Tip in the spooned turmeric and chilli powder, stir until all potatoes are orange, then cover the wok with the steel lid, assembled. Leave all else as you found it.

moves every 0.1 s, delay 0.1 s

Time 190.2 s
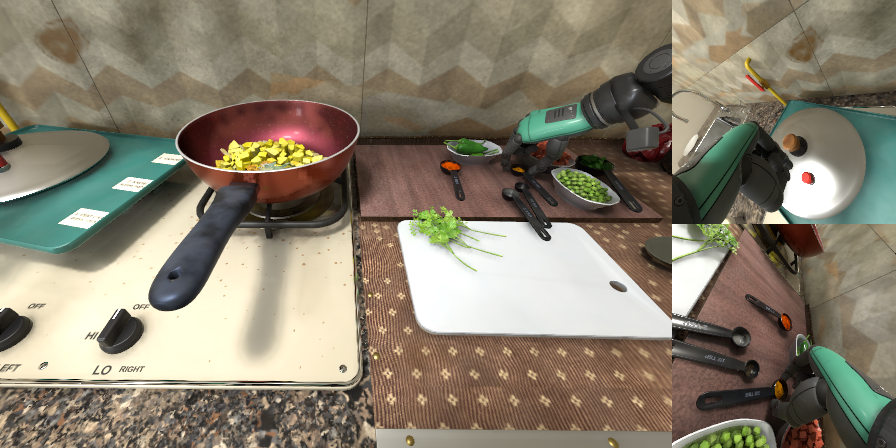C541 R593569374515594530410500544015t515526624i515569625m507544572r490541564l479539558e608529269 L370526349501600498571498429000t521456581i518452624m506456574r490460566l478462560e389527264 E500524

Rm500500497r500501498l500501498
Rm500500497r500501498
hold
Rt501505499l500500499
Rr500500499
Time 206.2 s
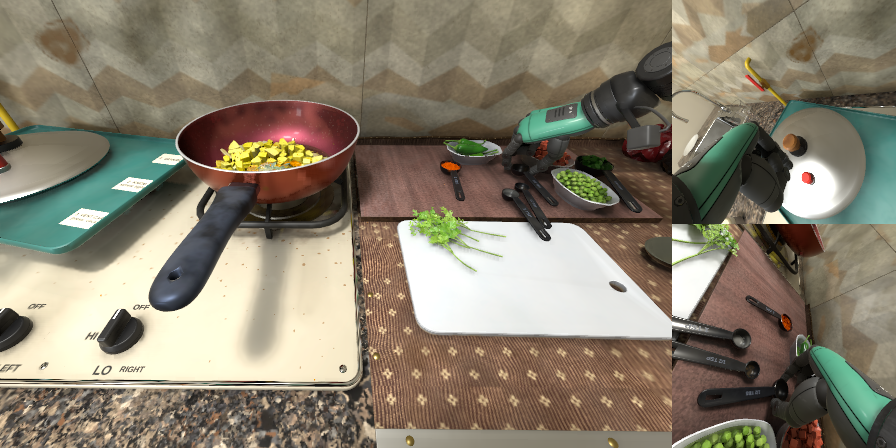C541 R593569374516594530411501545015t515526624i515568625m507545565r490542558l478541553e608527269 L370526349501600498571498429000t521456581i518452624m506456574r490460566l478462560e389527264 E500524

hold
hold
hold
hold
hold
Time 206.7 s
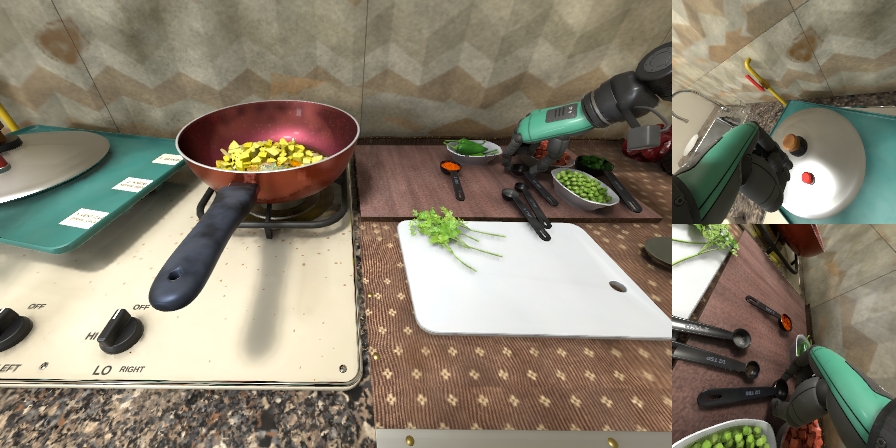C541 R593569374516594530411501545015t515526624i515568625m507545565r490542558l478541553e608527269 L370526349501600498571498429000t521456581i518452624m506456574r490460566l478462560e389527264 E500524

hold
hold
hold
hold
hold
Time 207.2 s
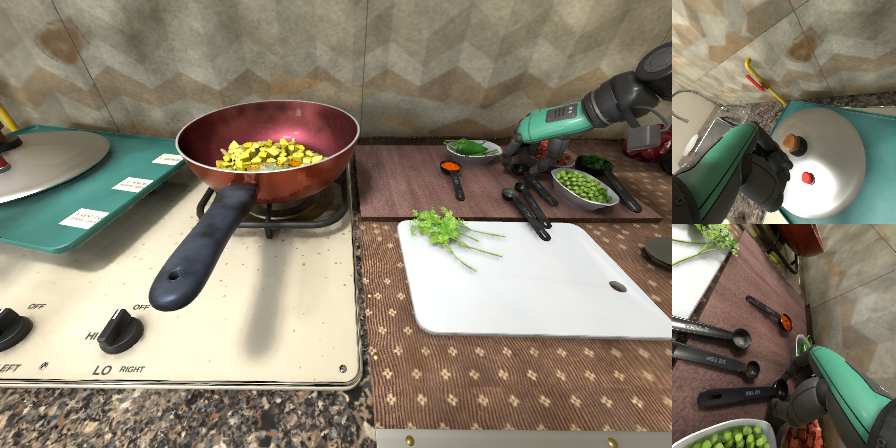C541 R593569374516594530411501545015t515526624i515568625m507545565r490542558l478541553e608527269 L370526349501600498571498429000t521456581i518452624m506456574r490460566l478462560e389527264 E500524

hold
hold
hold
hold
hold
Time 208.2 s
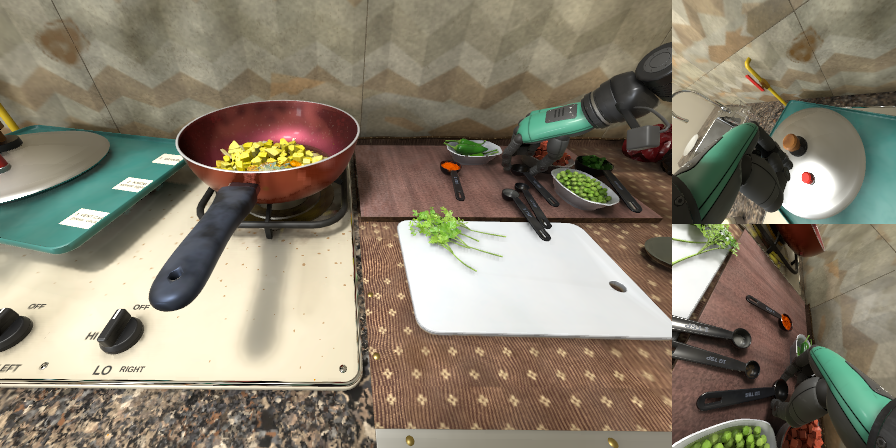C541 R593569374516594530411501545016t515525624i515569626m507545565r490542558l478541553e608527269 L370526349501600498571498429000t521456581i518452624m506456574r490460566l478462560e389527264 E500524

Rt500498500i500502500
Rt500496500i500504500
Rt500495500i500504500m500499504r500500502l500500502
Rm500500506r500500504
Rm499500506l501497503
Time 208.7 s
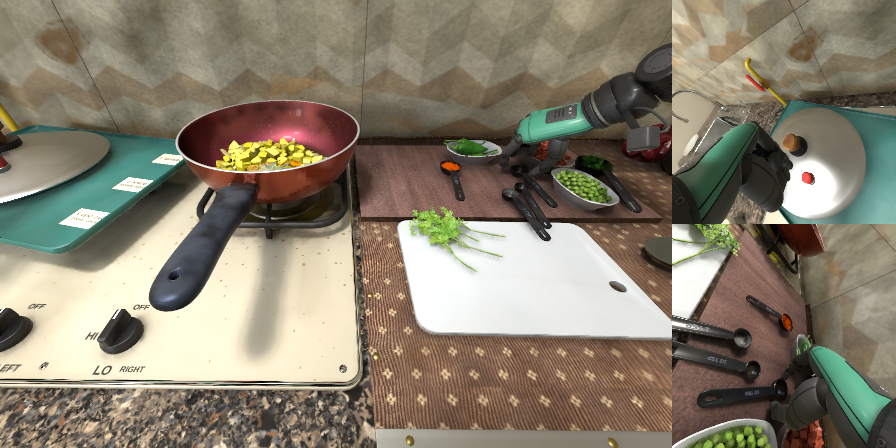C541 R593569374516594530411501545023t515521624i515574626m507544567r490542559l478541554e608527269 L370526349501600498571498429000t521456581i518452624m506456574r490460566l478462560e389527264 E500524

Rt500499500m499500505r500500503l501498503
Rt500499500l501499503
Rm500500502r500500502
Rr500500502l500500502
Rm500500501
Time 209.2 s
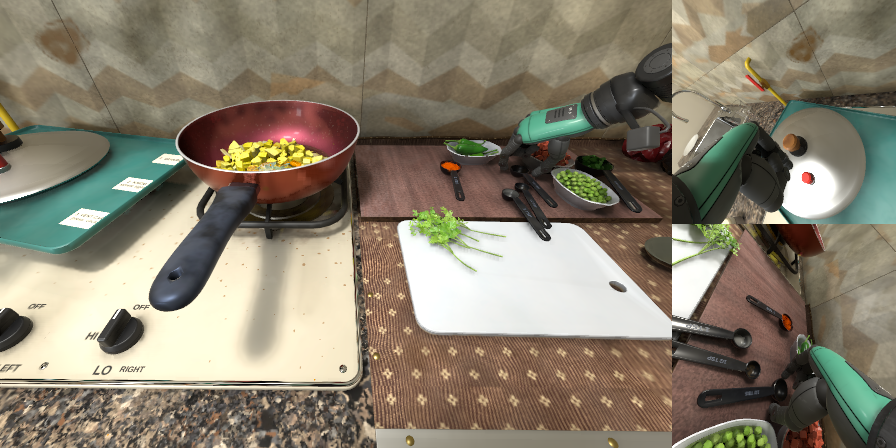C541 R593569374516594530411501545025t515519624i515575626m506544573r490542563l479539558e608527269 L370526349501600498571498429000t521456581i518452624m506456574r490460566l478462560e389527264 E500524

R500498500r500499501
R500492500
R500484500r500499501
R500475499
R498470499
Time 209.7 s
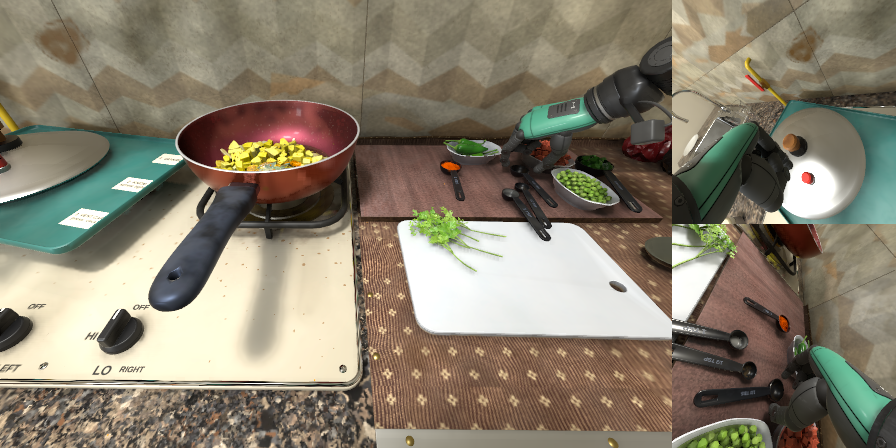C541 R593566374516594530411501545025t515519624i515575626m506543574r490541565l478539559e608526269 L370526349501600498571498429000t521456581i518452624m506456574r490460566l478462560e389527264 E500524

R491467500500502500500
R481471501500505500500
R467481501500508500500
R458492501500510500500e498489499
R453498501501512500500e497488500
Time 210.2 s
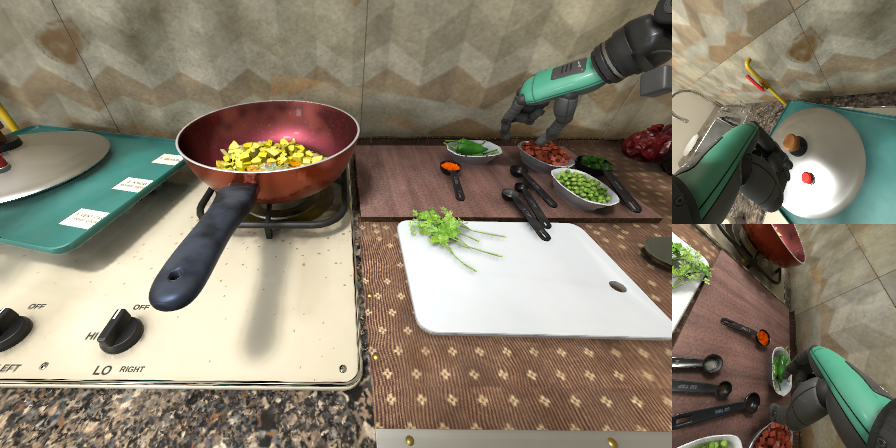C541 R586552374518594529414501550025t515519624i515575626m506543574r490541566l478539559e606521269 L370526349501600498571498429000t521456581i518452624m506456574r490460566l478462560e389527264 E500524

R453500502501512500500
R457501501500511501500
R463500501500509501500
R473500501501507500500
R483500501501504500500
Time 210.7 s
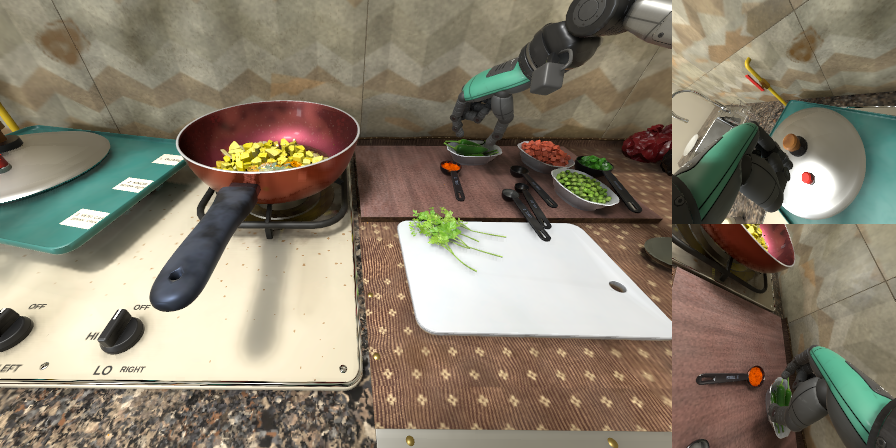C541 R563552375522594525425500566025t515519624i515575626m506543574r490541566l478539559e603516271 L370527349501600498571498429000t521456581i518452624m506456574r490460566l478462560e389527264 E500524

R492500500
hold
hold
hold
hold
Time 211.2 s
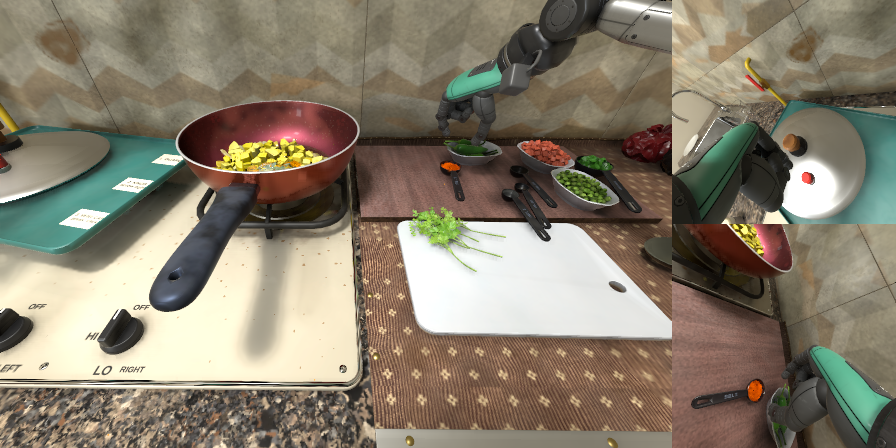C541 R559552375523594525427500569025t515519624i515575626m506543574r490541566l478539559e601515273 L370526349501600498571498429000t521456581i518452624m506456574r490460566l478462560e389527264 E500524

hold
hold
R501500499
hold
hold
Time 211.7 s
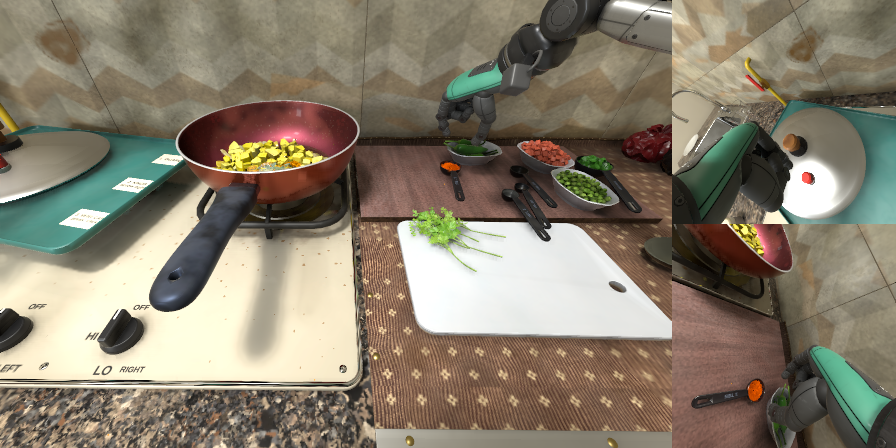C541 R559552375523594525427500569025t515519624i515575626m506543574r490541566l478539559e601515272 L370526349501600498571498429000t521456581i518452624m506456574r490460566l478462560e389527264 E500524

hold
hold
hold
hold
hold
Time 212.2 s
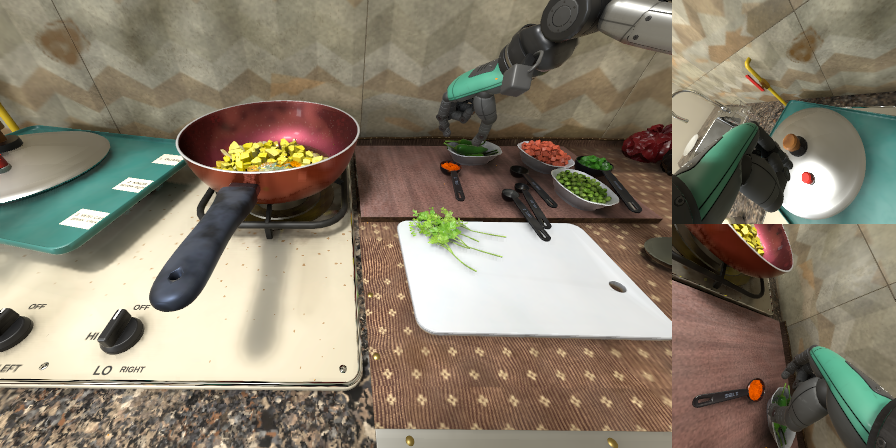C541 R559552375523594525427500569025t515519624i515575626m506543574r490541566l478539559e601516272 L370526349501600498571498429000t521456581i518452624m506456574r490460566l478462560e389527264 E500524

hold
hold
hold
hold
hold
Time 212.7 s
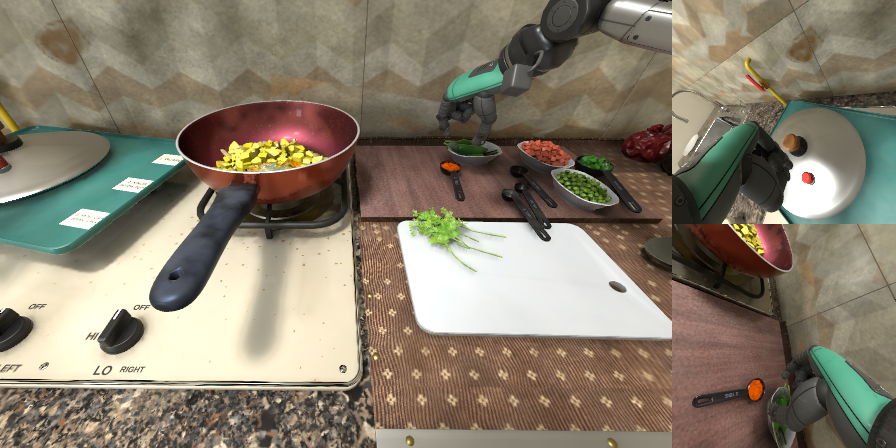C541 R559552375523594525427500569025t515519624i515575626m506543574r490541566l478539559e601516272 L370526349501600498571498429000t521456581i518452624m506456574r490460566l478462560e389527264 E500524

hold
hold
hold
hold
hold
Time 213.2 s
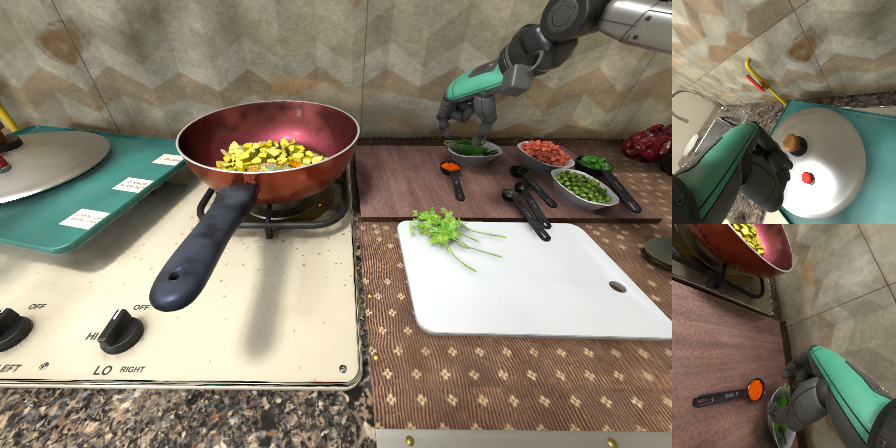C541 R559552375523594525427500569025t515519624i515575626m506543574r490541566l478539559e601516272 L370526349501600498571498429000t521456581i518452624m506456574r490460566l478462560e389527264 E500524

hold
hold
hold
hold
hold
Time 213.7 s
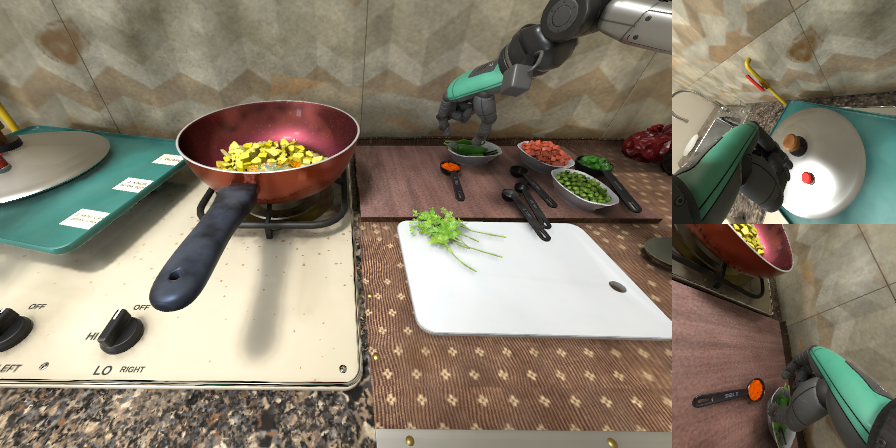C541 R559552375523594525427500569025t515519624i515575626m506543574r490541566l478539559e601516272 L370526349501600498571498429000t521456581i518452624m506456574r490460566l478462560e389527264 E500524

hold
hold
R500507501500501500500t500499500i500501500
R499515501t500494500i500505500e499500502
R499522502e500505502
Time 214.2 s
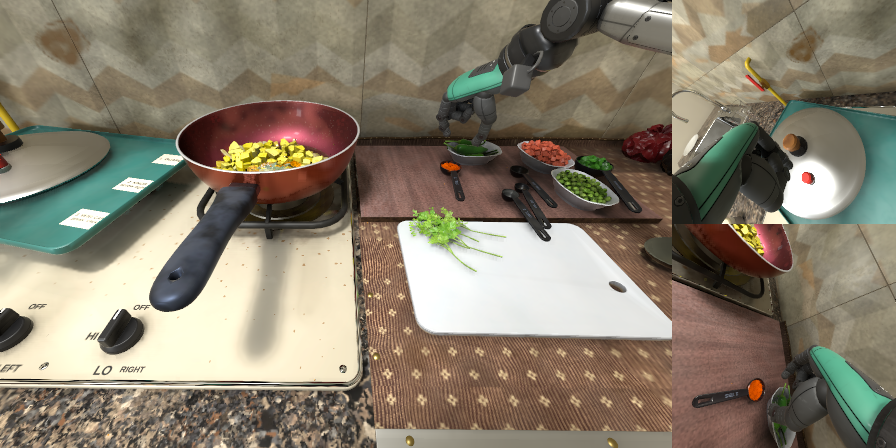C541 R559553375523594525428499569026t515519624i515575626m506543574r490541566l478539559e601516272 L370526349501600498571498429000t521456581i518452624m506456574r490460566l478462560e389527264 E500524

R499523502500500500500t500496500e500505502
R500524502e500508503
R500519501
R500516500
R500514499
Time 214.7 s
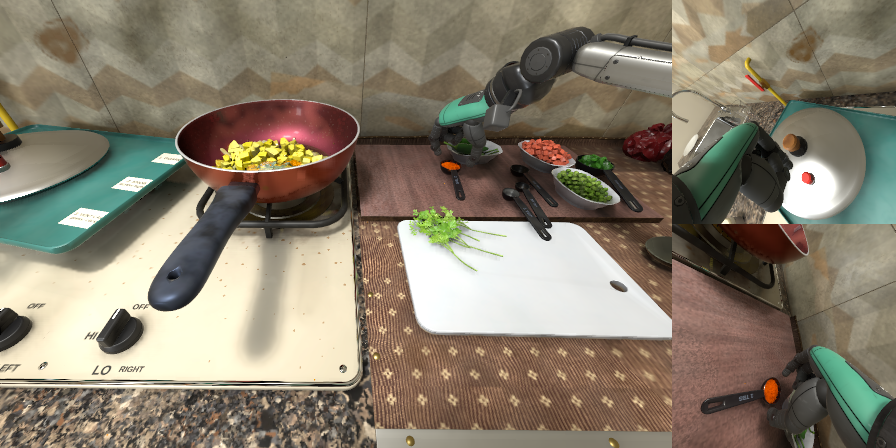C541 R558564376524594525428500569033t515513624i515580626m506544574r490541566l478539559e601518273 L370526349501600498571498429000t521456581i518452624m506456574r490460566l478462560e389527263 E500524

R500508499
hold
R500500500
hold
hold
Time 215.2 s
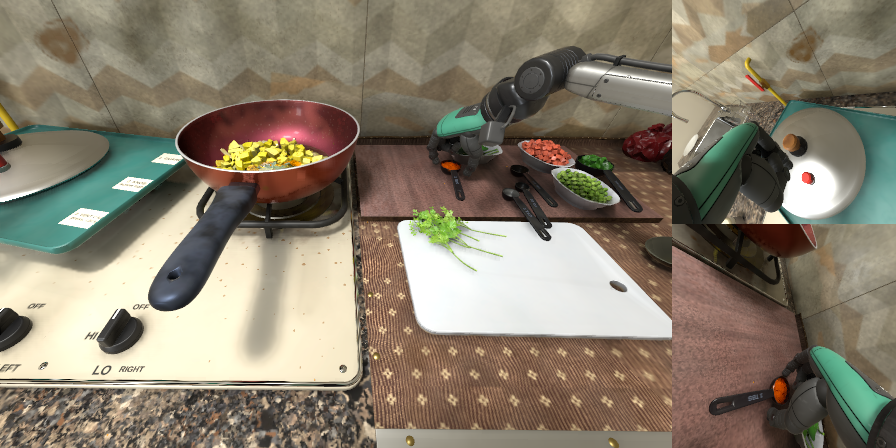C541 R559568376524594525428500569033t515513624i515580626m506544574r490541566l478539559e602520273 L370526349501600498571498429000t521456581i518452624m506456574r490460566l478462560e389527264 E500524

hold
hold
hold
hold
hold
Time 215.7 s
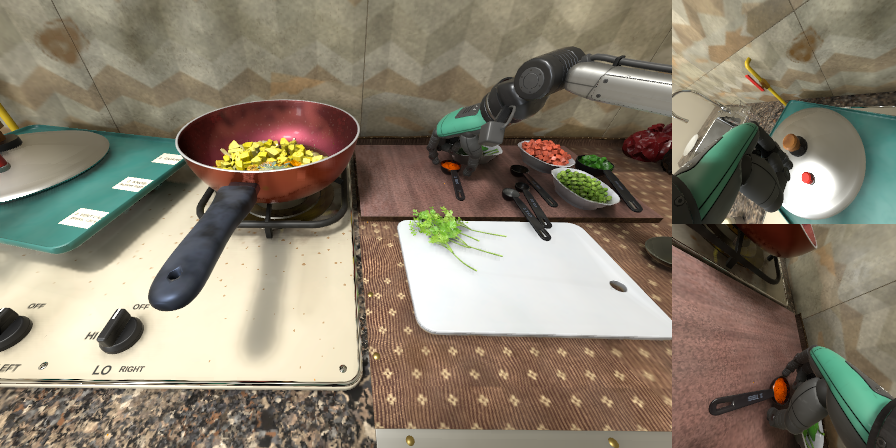C541 R559568376524594525428500569033t515513624i515580626m506544574r490541566l478539559e602520273 L370526349501600498571498429000t521456581i518452624m506456574r490460566l478462560e389527264 E500524

hold
hold
hold
hold
hold
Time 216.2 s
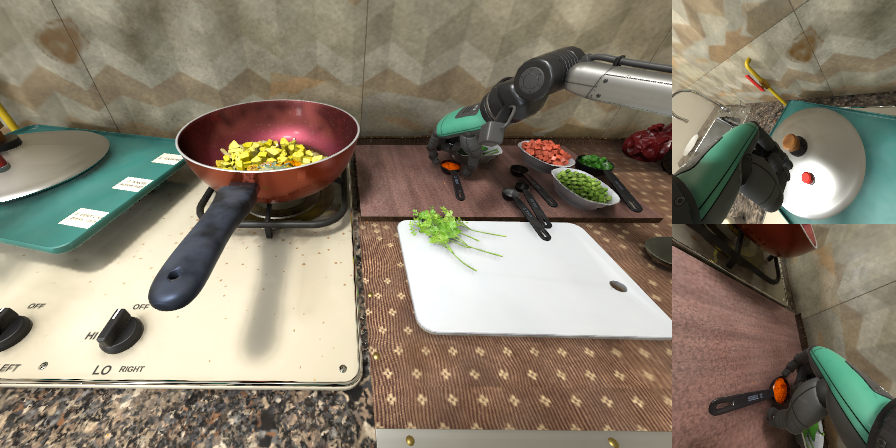C541 R559568376524594525428500569033t515513624i515580626m506544574r490541566l478539559e602520273 L370526349501600498571498429000t521456581i518452624m506456574r490460566l478462560e389527264 E500524

hold
hold
hold
hold
hold
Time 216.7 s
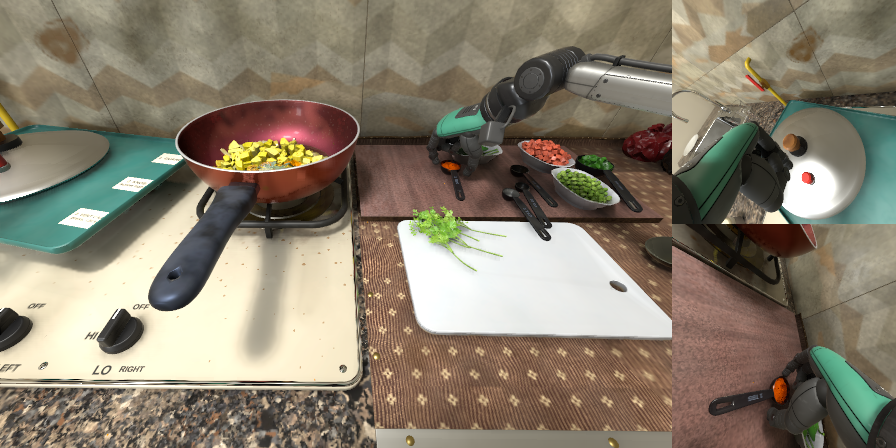C541 R559568376524594525428500569033t515513624i515580626m506544574r490541566l478539559e602520273 L370526349501600498571498429000t521456581i518452624m506456574r490460566l478462560e389527264 E500524

hold
hold
hold
hold
hold
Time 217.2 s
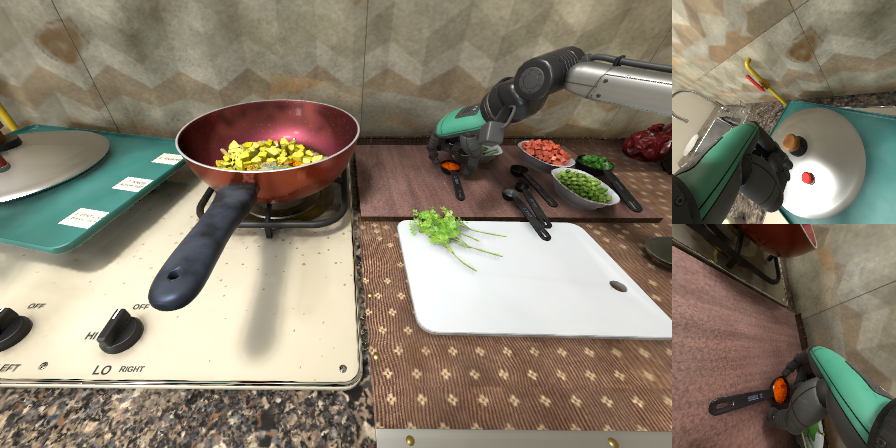C541 R559568376524594525428500569033t515513624i515580626m506544574r490541566l478539559e602520273 L370526349501600498571498429000t521456581i518452624m506456574r490460566l478462560e389527264 E500524

hold
R500499499t500504500i500497500
R500498498t500506500i500495500
Ri500495500
Rt500504500i500493500
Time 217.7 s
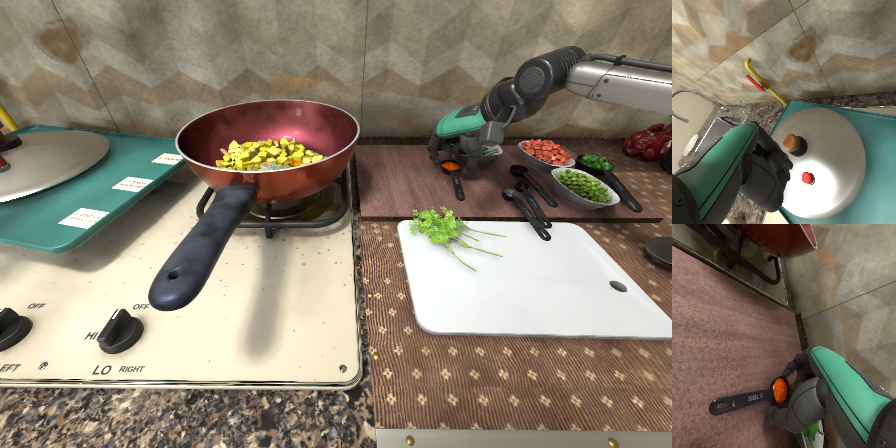C541 R559568376524594525428500569029t515517624i515577626m506544574r490541566l478539559e602520273 L370526349501600498571498429000t521456581i518452624m506456574r490460566l478462560e389527264 E500524

Rt500504500i500493500
Rt500504500i500493500
Rt500502500i500496499
Rt500506499i501492498m500500498r500500498l501501499
Rt500507499m500500497r500500497l501501497
